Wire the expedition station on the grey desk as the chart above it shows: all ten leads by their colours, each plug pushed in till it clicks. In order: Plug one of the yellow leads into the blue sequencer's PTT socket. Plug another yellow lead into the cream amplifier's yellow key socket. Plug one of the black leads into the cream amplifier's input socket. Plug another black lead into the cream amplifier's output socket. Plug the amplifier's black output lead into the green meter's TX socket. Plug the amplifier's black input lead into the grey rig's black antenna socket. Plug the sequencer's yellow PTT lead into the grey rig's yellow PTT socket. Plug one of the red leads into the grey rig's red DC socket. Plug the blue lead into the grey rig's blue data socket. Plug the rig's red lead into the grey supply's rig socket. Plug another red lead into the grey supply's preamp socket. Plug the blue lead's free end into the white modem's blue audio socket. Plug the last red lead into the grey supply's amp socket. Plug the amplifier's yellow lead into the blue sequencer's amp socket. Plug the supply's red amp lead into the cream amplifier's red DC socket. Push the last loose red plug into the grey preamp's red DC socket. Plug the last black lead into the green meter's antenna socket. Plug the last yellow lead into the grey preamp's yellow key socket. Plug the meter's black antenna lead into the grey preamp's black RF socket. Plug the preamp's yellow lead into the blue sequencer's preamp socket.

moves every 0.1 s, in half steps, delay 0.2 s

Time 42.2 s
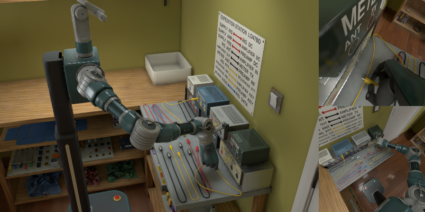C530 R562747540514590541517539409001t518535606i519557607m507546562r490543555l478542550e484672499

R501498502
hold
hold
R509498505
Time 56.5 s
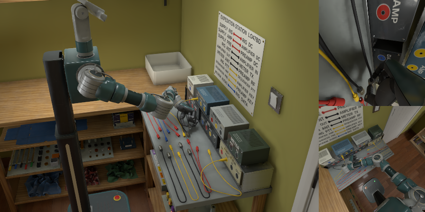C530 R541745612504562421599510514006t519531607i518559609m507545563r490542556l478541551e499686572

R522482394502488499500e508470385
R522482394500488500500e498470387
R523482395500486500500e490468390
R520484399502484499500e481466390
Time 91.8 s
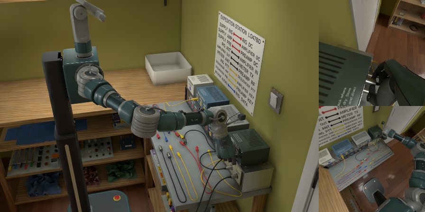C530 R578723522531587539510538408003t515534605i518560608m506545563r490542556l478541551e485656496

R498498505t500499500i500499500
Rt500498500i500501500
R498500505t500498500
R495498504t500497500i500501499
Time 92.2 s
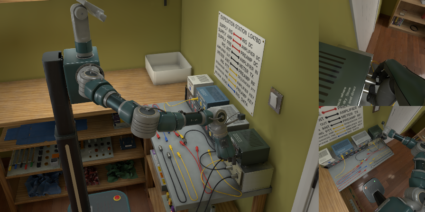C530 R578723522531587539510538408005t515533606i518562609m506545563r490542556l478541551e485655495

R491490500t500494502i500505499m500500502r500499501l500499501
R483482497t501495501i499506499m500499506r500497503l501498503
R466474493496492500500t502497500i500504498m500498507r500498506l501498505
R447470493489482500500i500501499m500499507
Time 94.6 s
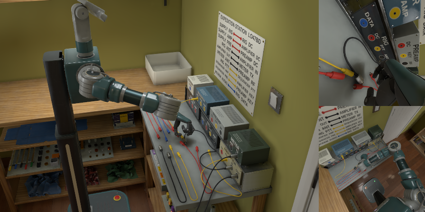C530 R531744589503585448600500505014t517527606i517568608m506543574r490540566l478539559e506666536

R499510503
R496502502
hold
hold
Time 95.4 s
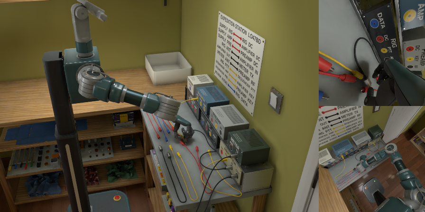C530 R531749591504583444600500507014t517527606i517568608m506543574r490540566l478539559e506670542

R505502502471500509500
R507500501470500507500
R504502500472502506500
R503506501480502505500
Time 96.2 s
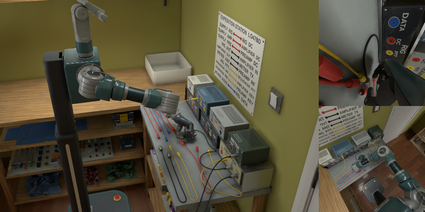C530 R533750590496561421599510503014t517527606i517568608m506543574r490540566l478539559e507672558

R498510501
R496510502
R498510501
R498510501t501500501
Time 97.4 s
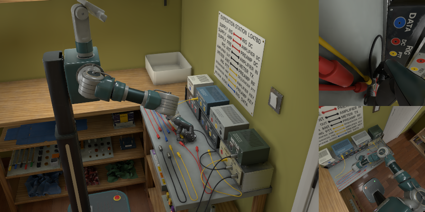C530 R533754590497561421599510504014t517527607i517567608m506543574r490540566l478539559e506675558

R496498502t500503500i500497500
Rt500505500i500495500
hold
Ri500495500
Ri500495500
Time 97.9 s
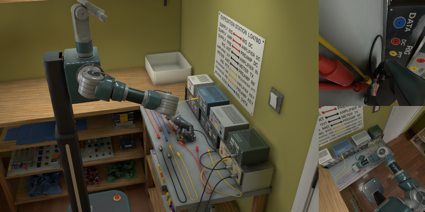C530 R533754590497561421599510504010t517529607i517565608m506543574r490540566l478539559e506675558

Rt500498500i501495500
Rt501502498i501496498r500500499
Rt501512493i502490493m500500497r500500497l501500498
Rt502521488i503484488
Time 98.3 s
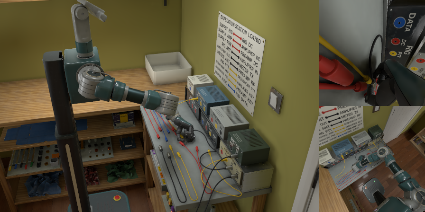C530 R533754590497561421599510504007t517530607i518560608m506543574r490540566l478539559e506675558

Rt502521488i504482487m500500497r500500497l501501497
R498498501t502523487i504479486m500500497r500500497
R498488501m500500497r500500497l501500498
R498474501m500500497r500500497l500500498
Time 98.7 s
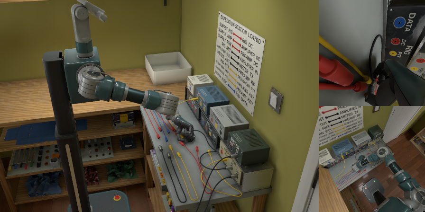C530 R533753590497561421599510503005t518532606i519560608m506543571r490540563l479539557e506674558

R498468501t503522486m500500497r500500497l500500498
R496472502
R498482501m500500497r500501498l500501498
hold
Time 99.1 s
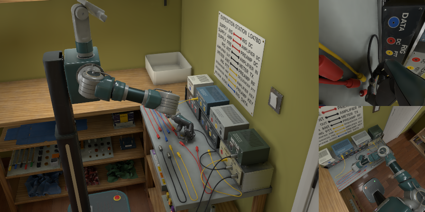C530 R533749590497561421599510504005t518532607i519560608m506543567r490540560l479540554e507672557

hold
Rm500501498r500501498l500501499
Rt501520488i503480487
R498498501500492500500t501518490i503482489l500501499
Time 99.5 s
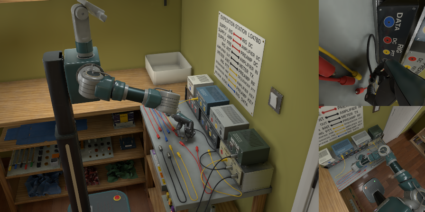C530 R533747590496561421599510503005t519532607i519560608m506543565r490541558l479541552e507671556

R501496497500484500500t500516491i502484490m500501499r499501499
R504494494502470499500t500514492i502485491r499502499
R507494490505458498500t501513493i502486492e506468460
R509492487505446498500e506458445
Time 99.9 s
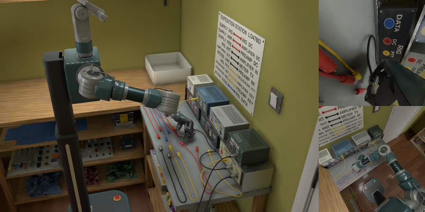C530 R534747590501561421599510509005t518532607i519560608m506545563r490542556l478542551e507670555

R511490486505440498500t502511495i498488493e501460434
R509490485506436499500e489478406
R509490485506436499500e474496383
R511490484508436499500t502511494i501488493e460504376
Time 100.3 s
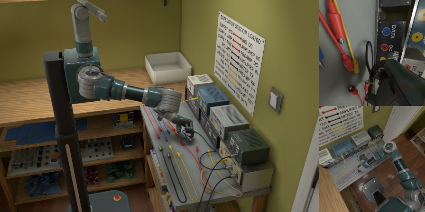C530 R537745587531564430588508546005t517533606i523560608m506545562r490543556l478542551e508662544

R513490485508436499500e450500378
R513488485507436497500e445492387
R516486482507434497500t501511494e444478400
R520482480506434499500e437484408
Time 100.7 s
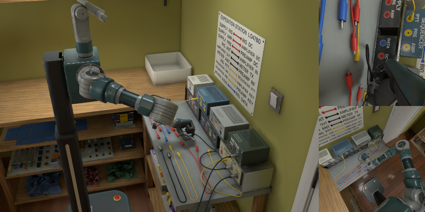C530 R541743585560566456556504583006t519532607i518560608m506545562r490543556l478542551e500662519

R525478478506436499500e439488422
R531476477508440499500
R537474479506446499500
R536480484504460498500
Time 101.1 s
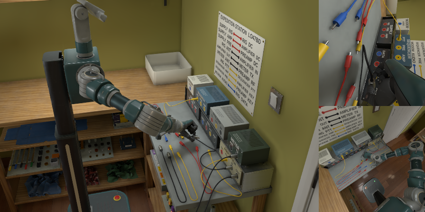C530 R546740582574566492511499599006t519532607i518560608m506545562r490543556l478542551e488658499

R535486491502474499500
R525494497503488501500
R515496504
R506498504
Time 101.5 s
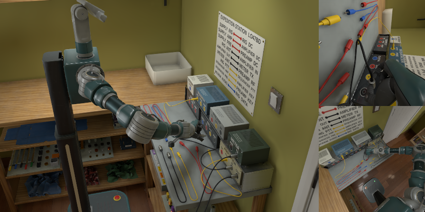C530 R554736579573566517480497598006t519532607i518560608m506545562r490543556l478542551e482661493

hold
hold
hold
hold
hold
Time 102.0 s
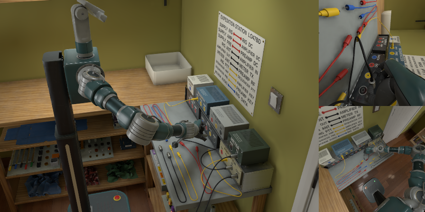C530 R556736580573566519478496598006t519532607i518560608m506545562r490543556l478542551e482662494

R499496503
hold
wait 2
R503508503499496498500
R509518505499494498500
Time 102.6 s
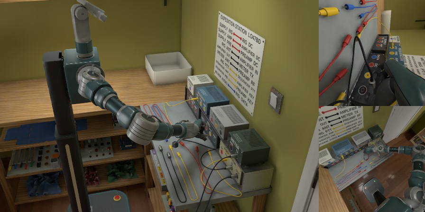C530 R556735580573566519478496598006t519532607i518560608m506545562r490543556l478542551e482662494

R518530505499492498500
R523536507501488497500
R520534504502490499500
R512524503500494500500
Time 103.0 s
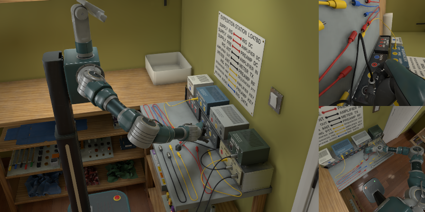C530 R559741581572565523473496596006t519532607i518560608m506545562r490543556l478542551e482667496

R505510502499496498500
R499500503
Rt500510494
hold
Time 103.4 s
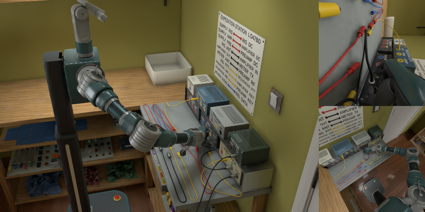C530 R562745581572565527468496595006t519532607i518560608m506545562r490543556l478542551e483674499

hold
R503498503500504500500
R508498503500506500500
R512498503
R513498505499502498500
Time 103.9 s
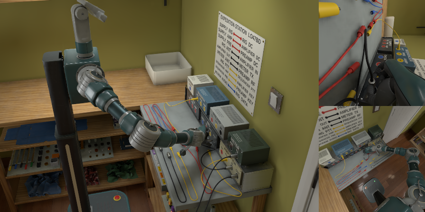C530 R562745581572565526469496595006t519532607i518560608m506545562r490543556l478542551e483674499

R510498507
R506498504
R505498502
hold
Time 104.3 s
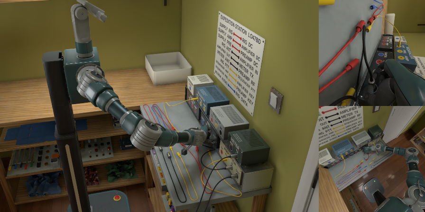C530 R565745582573564524471496596006t519532607i519560608m506545562r490543556l478542551e484675501

hold
R508496503500498500500t499513494i502486492m500500501
R513496505500496500500t500520489i504480487r500500501
R516496506500496500500t500522487i505479485
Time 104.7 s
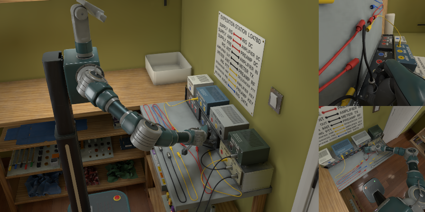C530 R565745582573564524471496596006t519532607i519560608m506545562r490543556l478542551e484675501

R520492506500496500500t500523486i505478485
R523492507501494497500r500500499
R525492506501494497500i505479486m500500499
R525492506
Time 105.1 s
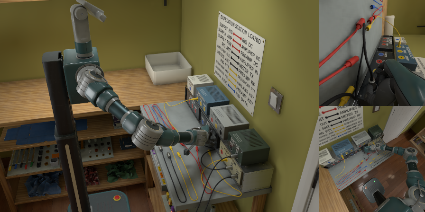C530 R567745582571565527468496595006t521532607i518559607m506545563r490543556l478542551e486675503

R522490505
R522490505
hold
hold
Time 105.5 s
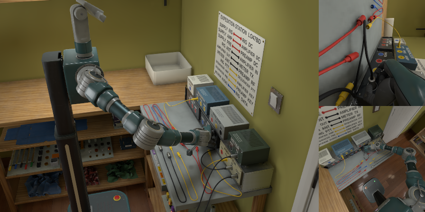C530 R568745583571564530464496593005t522532606i518559607m506545562r490543556l478542551e487677505

R514492502t498512494i502489494
R506494499t499500500i500499500
R502494499t500499500i500501500
R500496500498500501500t500498500i500502500
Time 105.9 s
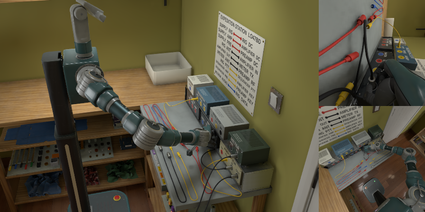C530 R569745583571564530465496593005t523532606i518559607m506545562r490543556l478542551e487677505

Rt500497500i500502500
R498496501t500497500i500502500
R496490500t497495500i499506500m500499504r500499504l500498503
R488482497t497500500i499502500m500499505l500498505
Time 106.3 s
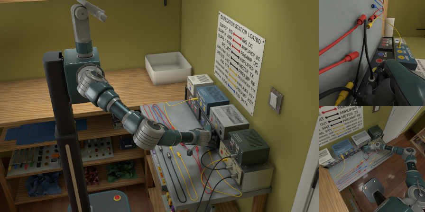C530 R569745583571564529465497593009t523529607i518562607m506545562r490543556l478542551e487676504

R470472492501504502500m500499505r500499504l500498505
R449468490501508502500i500499500l500499504
R428470491502514504500t499501500m500499504r500500502
R416472494501520506500t498500500m500500505r500500502l501500502
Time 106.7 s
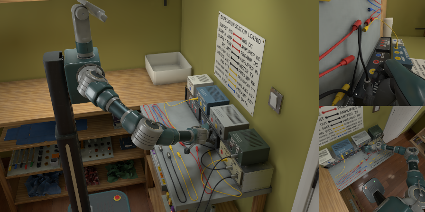C530 R564741581571564528467496594011t520528607i518565607m506544567r490542560l478540556e485673501

R420478503501528506500t498500500m500500505
R430486514503536507500r500500502l500500502
R443492525502546510500m500500502r500500502e527454516
R455494531501556513500r500500502
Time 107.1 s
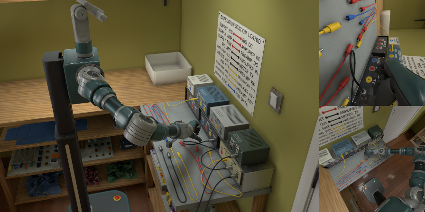C530 R548736580573567516485494599010t518529607i518565607m506544573r490541562l479539558e480662492

R463498534501560513500
R466498537501562513500r500499501
R467498539501562513500r500499501e554524572
R468498541501562513500e555528583
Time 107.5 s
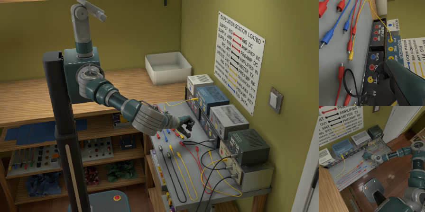C530 R539735586567573488527491596010t518529607i518565607m506543574r490541564l478539559e487656498

R469502544503564512500r500500501e552536597
R472510545503564512500r500500501e543546601
R478524543503560512500e531552598
R482538539503554512500e519554590
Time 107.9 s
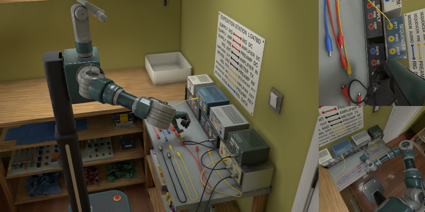C530 R531736593547580462568494573010t518529607i518565607m506543574r490541566l478539559e499662516

R488544532501544508500e509550573
R493542523501532506500e500544553
R495534513501518502500e498528529
R496524506
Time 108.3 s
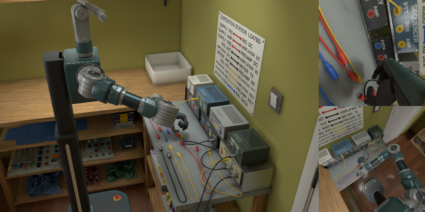C530 R528744600524583450590500543010t518529607i518565607m506543574r490540566l478539559e504673535

R499510503500500500500
R498502501
R498500501
hold
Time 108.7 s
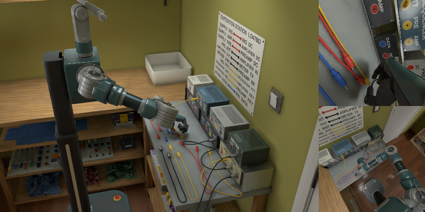C530 R527749601521584449592500539010t518529607i518565607m506543574r490540566l478539559e503677539

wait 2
R498500501497500499500
R501502502490500498500
R504504500484500498500
R506504499479500498500
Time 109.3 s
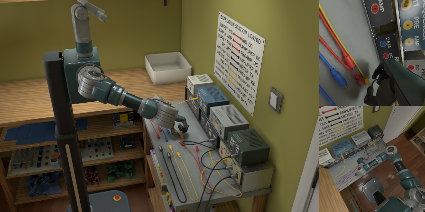C530 R527749601521583448592501539010t518529607i518565607m506543574r490540566l478539559e503677539

R506504499477500497500
R506504499477500497500
R506504499477498497500
R504504498477498497500
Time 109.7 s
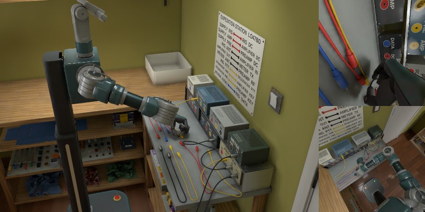C530 R529750600522573436592506538010t518529607i518565607m506543574r490540566l478539559e504678546

R504504498481500497500
R502508499488500499500
R500510500493500499500
R498510501
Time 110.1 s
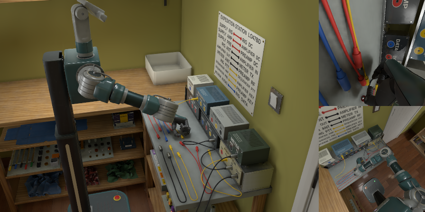C530 R531750599524562426592510538010t518529607i518565607m506543574r490540566l478539559e504679552

R498508501
R499508503
R499510503e501498506
R496510502
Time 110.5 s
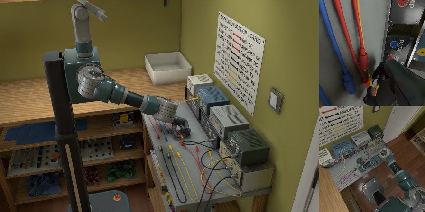C530 R531753599524561424592510537010t518529607i518565607m506543574r490540566l478539559e504680554

R498508501
R498498501
R496498502
Ri500501501
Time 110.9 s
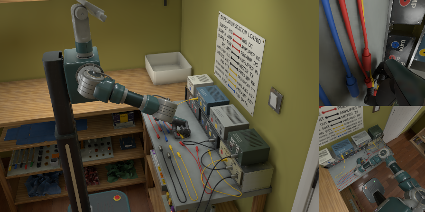C530 R531754599524561424592510537010t518529607i518564607m506543574r490540566l478539559e504680555

Ri500500501
hold
hold
R495498504
R494496507
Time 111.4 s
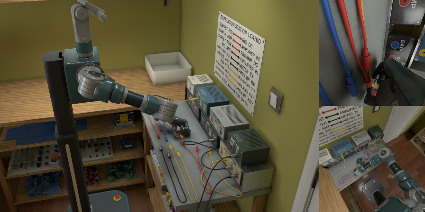C530 R531754599524561424592510537011t518529607i518565608m506544574r490540566l478539559e504680555

R493498510500498500500
R495502509
hold
hold
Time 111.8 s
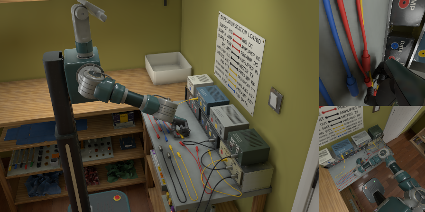C530 R530753600524561425592510538011t518529607i518565608m506544574r490540566l478539559e504680555

hold
Rt500503500i500497500
R496502502t500505500i501495500
Ri501495500
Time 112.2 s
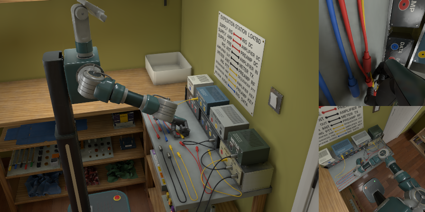C530 R530754601524561425592510538010t518529607i518565608m506543574r490540566l478539559e504681556

Ri501494500
Rt500499499i500497499l501500500
R497502499t501506496i502491495m500500498r500500498l501500499
Rt502516491i503484490m500500497r500500497l501500497
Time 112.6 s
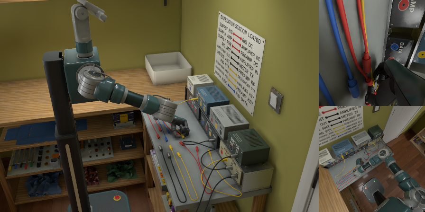C530 R530754601525561425592510538005t517533607i518561609m506543574r490540566l478539559e504681556

Rt503521488i505481487m500500497
R496500502m500500497r500500497l501500497
R496490502t503521486i504480487m500500497r500500497
R498476501t503519488i504482489m500500497l500500498
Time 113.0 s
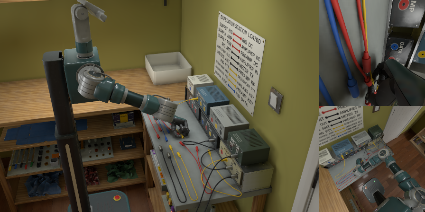C530 R530754601525561425592510538001t518534606i519558607m506544571r490540563l479539557e504681556

R500468500t502516490i503485491m500500497r500500497l500500498
R498470501t501511493i502489494m500500497l500500498
R498482501t501509494i502490495m500500497r500501497l500501498
Rm500500497r500501497l500501498
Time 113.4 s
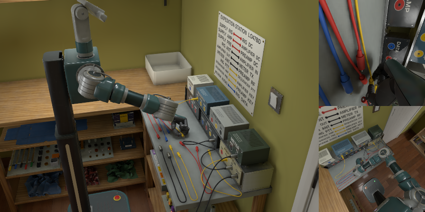C530 R530750601524561425592510538001t518535607i519558608m506544568r490540560l479539554e504679555

Ri502491495
hold
R496498502m500501499r499501499l500501499
hold
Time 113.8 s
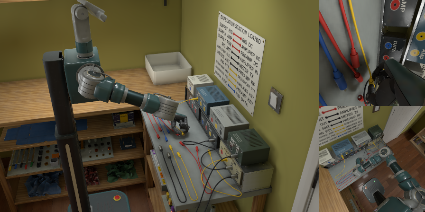C530 R530748601524561425592510538001t518534606i519557608m506544564r490541557l479540552e505678554

R498498501500498500500t501508495i501493496m500501499r499502499
R502498499500490500500t501507496l500501500
R505496496500480500500i500494497
R507492492501468502500t501506497i500495497e509470465
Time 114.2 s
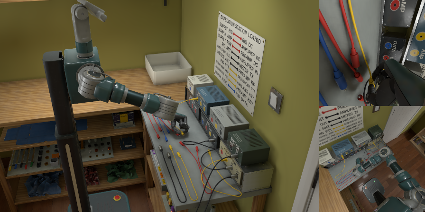C530 R530747601525561425592510539002t518534606i519557608m506545563r490542556l478541551e505677554

R511490491501454502500e509458452
R517488488503444501500e505454432
R517488488503440501500t501507496i501494497e499454424
R516488486503440501500t501508496i501493497
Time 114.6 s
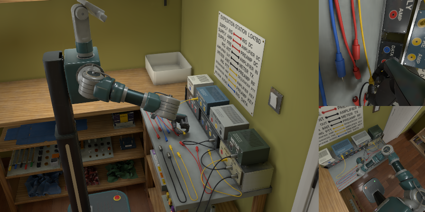C530 R533746600541562433580511559002t518534606i518557608m506545563r490543556l478542551e506671547

R516488486503440501500t501509495i502492496e479468404
R518488486503438501500t501510494i502491495e465482393
R521484484503438501500t501511494e459482398
R528478483503438501500
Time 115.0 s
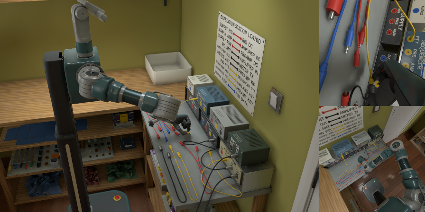C530 R538744598566563459546510588002t518534606i518557608m506545563r490543556l478542551e504663529

R534474483503442501500
R540472482503448501500
R540474486500458500500
R538482492500470500500
